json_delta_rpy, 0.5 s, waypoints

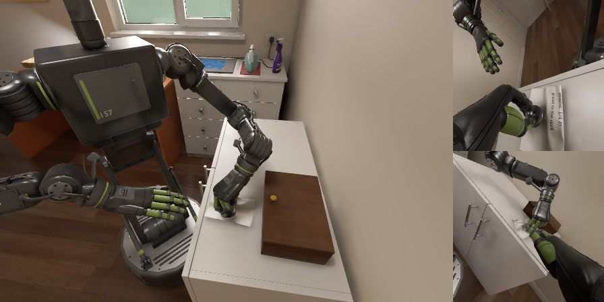R 345 -62 84, 5 10 -99, 42 90 11, 29, tips 55 104 74, 26 143 97, 5 153 102, -18 145 98, -40 123 86. L 432 145 32, 24 -6 -97, 24 97 0, 4, tips 14 -38 123, 23 -58 125, 6 -57 124, -10 -43 56, -22 -42 51. Camera 726 -80 581, -61 46 -65, 60 80 -1

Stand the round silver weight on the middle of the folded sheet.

{"right": {"position": {"x": -0.2, "y": 0.0, "z": 0.1}, "grip": 0.30, "thumb": {"thumb_x": 0.7, "thumb_y": -0.1, "thumb_z": 0.4}, "index": {"index_x": 0.1, "index_y": 0.0, "index_z": 0.1}, "middle": {"middle_x": 0.0, "middle_y": -0.3, "middle_z": 0.3}, "ring": {"ring_x": 0.1, "ring_y": -0.2, "ring_z": 0.5}, "little": {"little_x": 0.2, "little_y": 0.2, "little_z": 0.0}}, "left": {"position": {"x": -1.2, "y": 0.1, "z": 2.1}, "rotation": {"roll": 0.0, "pitch": -0.1, "yaw": 0.0}, "grip": 0.00, "thumb": {"thumb_x": 1.7, "thumb_y": -6.4, "thumb_z": -2.2}, "index": {"index_x": -1.4, "index_y": 6.0, "index_z": -1.9}, "middle": {"middle_x": 0.0, "middle_y": 2.2, "middle_z": -1.2}, "ring": {"ring_x": -0.3, "ring_y": 0.5, "ring_z": 0.3}, "little": {"little_x": 0.5, "little_y": 0.4, "little_z": 0.4}}}
